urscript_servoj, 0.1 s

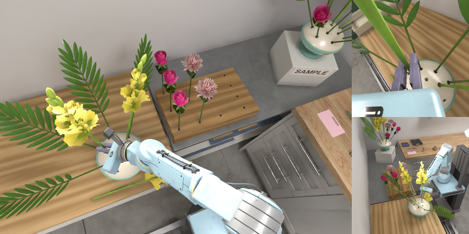R joints -55 22 -20 108 -41 -29 -126, 518 435 1076, 55 74 -39, 80 -60 -2, 7. Torso joints 451. Base. Camera 269 315 1793, 34 -20 -92, -36 -93 7
servoj([-0.9614, 0.3892, -0.3450, 1.8839, -0.7124, -0.4988, -2.1967])
rq_move(231)
set_torso([0.451])
set_base([0.000, 0.000, 0.0000])

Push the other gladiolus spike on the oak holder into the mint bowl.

servoj([-0.9160, 0.4060, -0.3369, 1.8816, -0.7294, -0.5525, -2.1719])
rq_move(229)
set_base([0.000, 0.000, -0.0001])
